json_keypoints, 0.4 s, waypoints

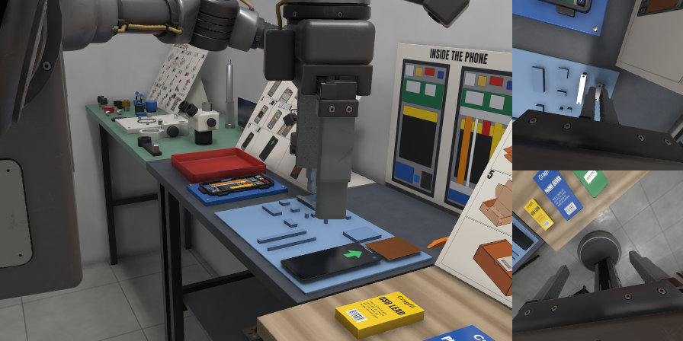R 319 -162 1061, 0 0 -100, -31 -95 0, 110. L 625 422 824, 0 0 -100, 99 12 0, 10. Base. Camera 135 -508 1188, 34 89 -30, 94 -35 1
{"right": {"points": [319.5, -161.5, 1181.0, 339.2, -99.9, 1060.8, 298.6, -223.4, 1061.1]}, "left": {"points": [624.0, 421.6, 943.6, 639.3, 423.7, 823.7, 609.9, 420.1, 823.5]}, "base": [0.0, 0.0, 0.000]}

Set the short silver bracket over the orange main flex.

{"right": {"points": [318.8, -160.6, 1181.3, 338.7, -99.1, 1061.1, 298.1, -222.6, 1061.5]}, "left": {"points": [496.5, 514.4, 953.9, 511.1, 516.2, 833.9, 482.3, 512.7, 833.9]}}
